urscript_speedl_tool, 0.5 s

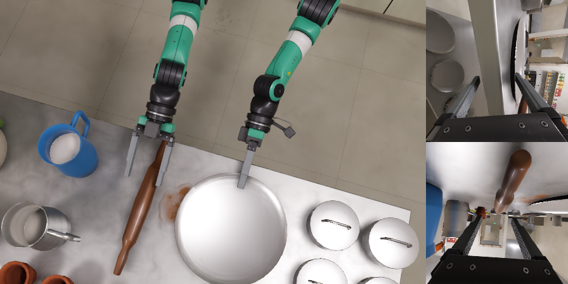R -168 908 199, -27 40 -87, 96 0 -29, 67. L 70 1002 208, -26 40 -88, -12 -92 -39, 80. Base. Camera 1815, -1 95 30, 100 1 0

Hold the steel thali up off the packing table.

speedl(in_tool([0.000, 0.000, 0.000, 0.00, 0.00, 0.00]), a=5) # right
rq_move(41) # right
speedl(in_tool([0.000, -0.049, -0.110, 0.00, 0.00, 0.00]), a=5) # left
rq_move(0) # left
set_base([0.000, 0.000, 0.000])
